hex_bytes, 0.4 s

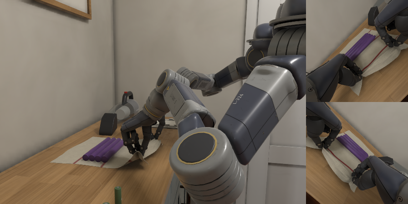R -2 258 854, -2 100 -4, -100 -2 4, 0, tips 15 35 123, 24 46 124, 6 46 124, -10 41 57, -21 41 52. L -45 260 704, 0 100 4, 90 2 -44, 0, tips 15 -36 125, 24 -48 125, 5 -47 125, -10 -40 60, -21 -40 54. Base. Camera 1178, 0 16 99, 100 0 0

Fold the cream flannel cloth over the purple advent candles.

8018017D4800800800FFF8008008008008008008008008007FD81F7ED8008008008067F97C4800800800FFF8008008008008008008008008008027EF7E07F57FA7DE800800800
